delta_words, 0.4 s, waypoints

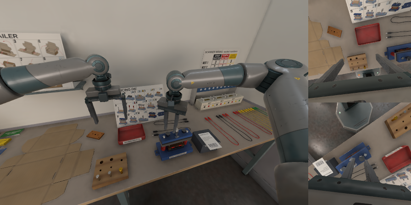R 85 390 400, 0 100 0, -91 0 42, 36. L -212 329 403, 0 100 0, 97 0 24, 128. Base. Camera 1376, 0 50 86, 100 0 0

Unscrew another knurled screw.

R right 31 up 4 away 9 cw 60 L right 0 tipaway 0 B500500500
